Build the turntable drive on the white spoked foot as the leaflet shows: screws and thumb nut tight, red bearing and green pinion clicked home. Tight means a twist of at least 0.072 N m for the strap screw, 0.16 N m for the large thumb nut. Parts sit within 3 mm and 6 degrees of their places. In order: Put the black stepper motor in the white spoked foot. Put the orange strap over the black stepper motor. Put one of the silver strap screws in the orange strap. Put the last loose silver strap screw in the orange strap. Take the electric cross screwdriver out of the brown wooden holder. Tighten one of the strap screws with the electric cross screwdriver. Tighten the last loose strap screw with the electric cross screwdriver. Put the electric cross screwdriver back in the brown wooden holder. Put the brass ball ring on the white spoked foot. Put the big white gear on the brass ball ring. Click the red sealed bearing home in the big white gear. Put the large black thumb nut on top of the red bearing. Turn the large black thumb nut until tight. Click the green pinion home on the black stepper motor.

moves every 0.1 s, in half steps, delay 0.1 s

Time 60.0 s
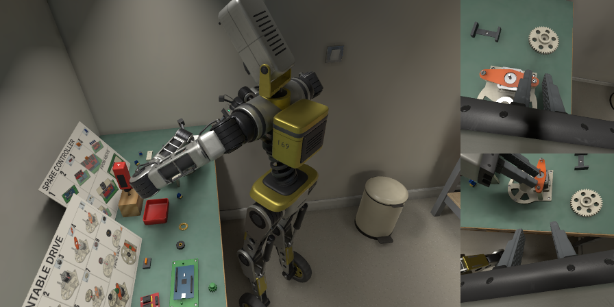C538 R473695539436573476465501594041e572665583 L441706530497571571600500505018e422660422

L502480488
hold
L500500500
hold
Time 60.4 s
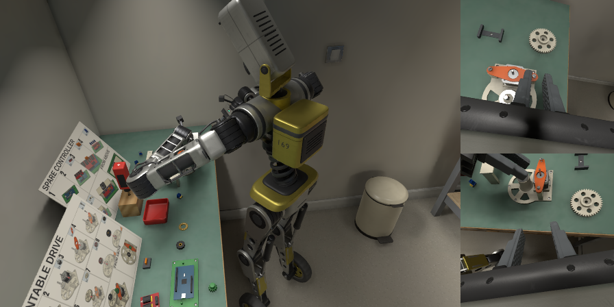C538 R473695539436573476465501594041e572665583 L441699526497571571600500505018e422657418

L496498498498500499540
L487492486496492495540
L476482473493482492540
L467474464492476489522
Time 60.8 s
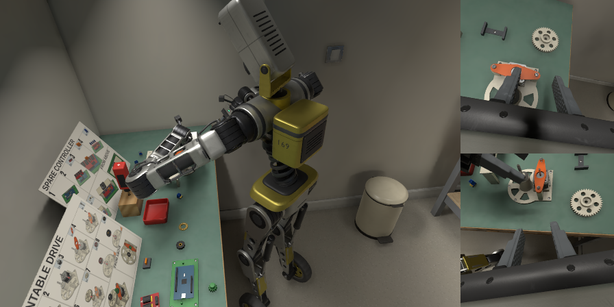C538 R473695539436573476465501594041e572665583 L439698524495572569600498509058e422656418

L464468458490472488500
L459468453489470487500
L459468453487470486500
L459468453487470486500
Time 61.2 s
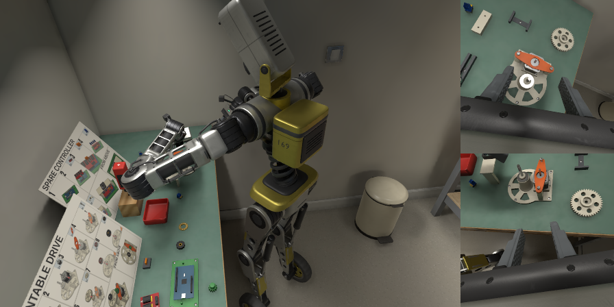C538 R473695539436573476465501594041e572665583 L431691515488578562595490531073e422650411

L459468453489470487500
L459468453489470487500
L460468451487470486500
L458466450487468486500
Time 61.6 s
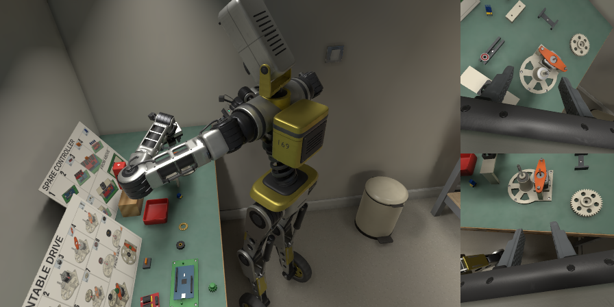C538 R473695539436573476465501594041e572665583 L422684504484584551584485552073e423644405

L460466451486468488500
L460466451488470489500
L459468453489470487500
L462468452487470486500
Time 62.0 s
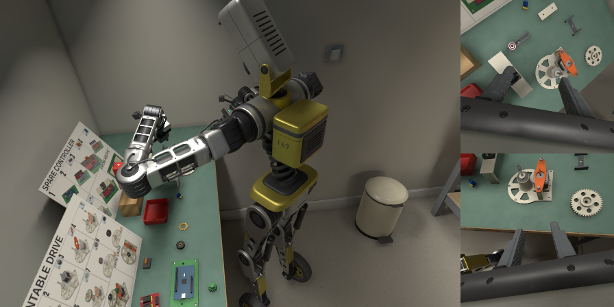C538 R473695539436573476465501594041e572665583 L413677494482590539568483572073e424639401

L462466452487470486500
L460466451489470487500
L460468451489468487500e501484494
L463468451487468486500
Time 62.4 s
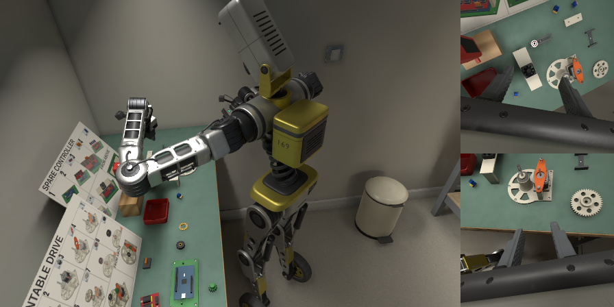C538 R473695539436573476465501594041e572665583 L405669483484595527547484587073e425636400

L463466451486470488500
L462466452488470489500
L464468453489470487500
L464476453487470486500
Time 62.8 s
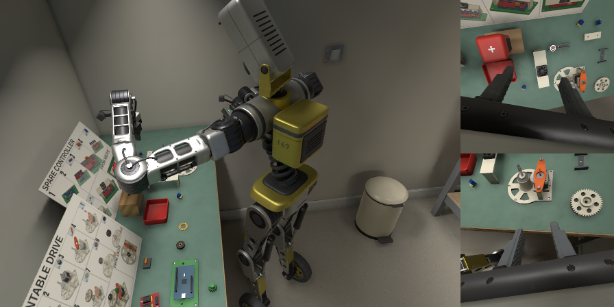C538 R473695539436573476465501594041e572665583 L397663474488598516527488595073e425633400

L464486453487470486500
L466502454488470489500
L469516456490472490500
L475522466491478491500
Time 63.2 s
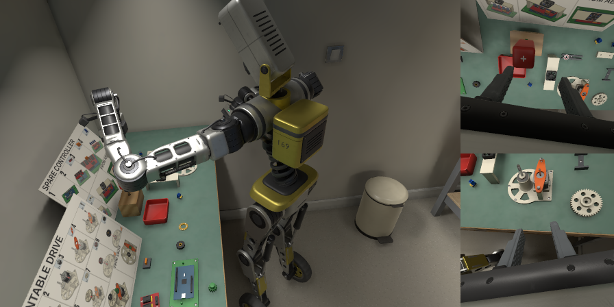C538 R473695539436573476465501594041e572665583 L389660462496600504501496600073e423633402

L481522476492484494500
L489514487
hold
hold
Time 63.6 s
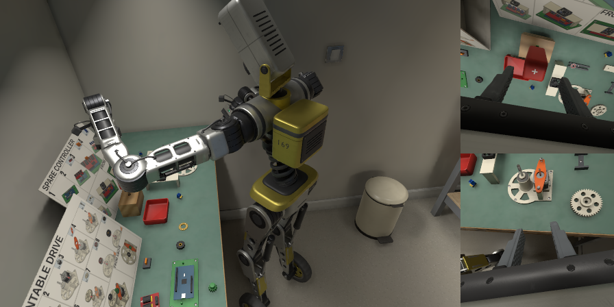C538 R473695539436573476465501594041e572665583 L385664458501600500492500600073e423634402

hold
L504522497500498500500
L507546495
L506564497
L503568499502500501500
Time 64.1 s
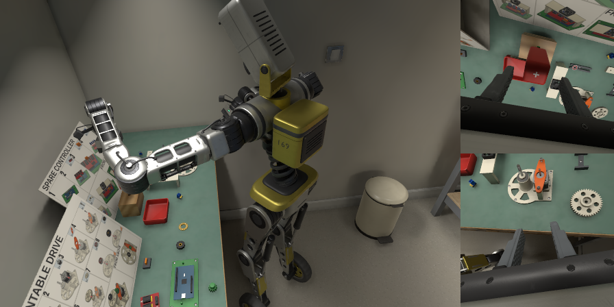C538 R473695539436573476465501594041e572665583 L386669457500600500491500600073e425634400

L500564500
L500556500
L500542500
L501530498
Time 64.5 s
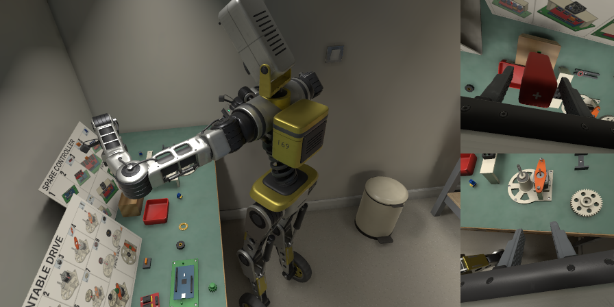C538 R473695539436573476465501594041e572665583 L386683457500600500491500600073e426635398

L501516498
hold
hold
L499500502500500500460
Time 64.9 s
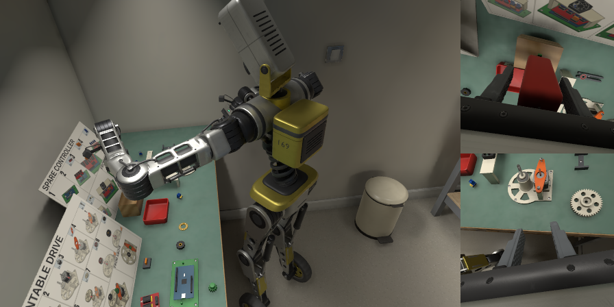C538 R473695539436573476465501594041e572665583 L386687457500600500491500600073e427636397

L500500500500500500460
L500500500500500500460
L500500500500500500490
L500500500500500500490
L500500500500500500490
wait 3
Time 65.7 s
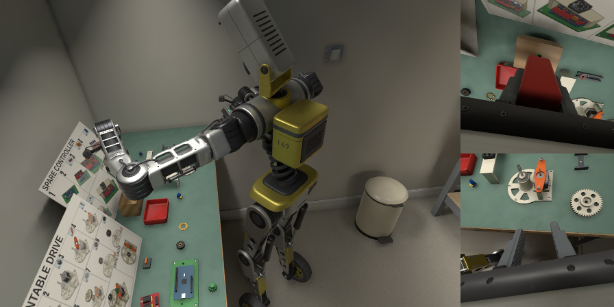C538 R473695539436573476465501594041e572665583 L386687457500600500491500600042e427636397

hold
L500484500
L500466500
L502444501
L502430501
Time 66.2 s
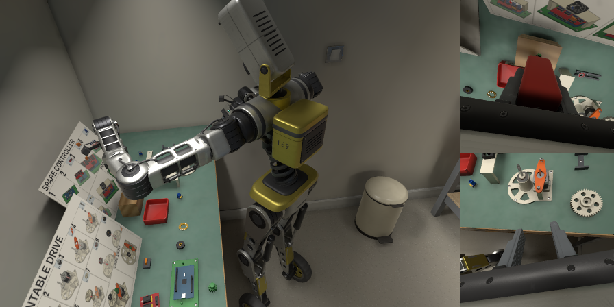C538 R472695539436573476465501594041e572665583 L386682457500600500491500600042e427636397

L500420500
L500422504500502500500
L508436523500508500500
L519454544500518500500
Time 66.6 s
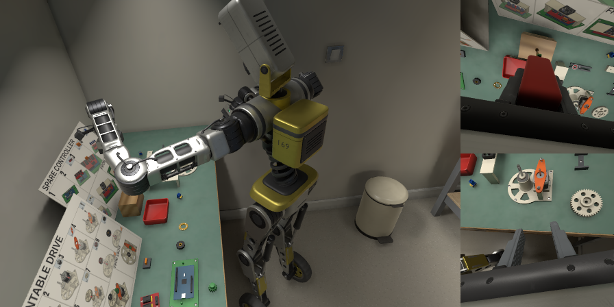C538 R472695539436573476465500594041e572665583 L387666458500600501492499600042e425634400

L530472566500528500500e475496546
L537484579500534500500e475486550
L539488584500536500500e476480553
L538490586500536500500e478476558
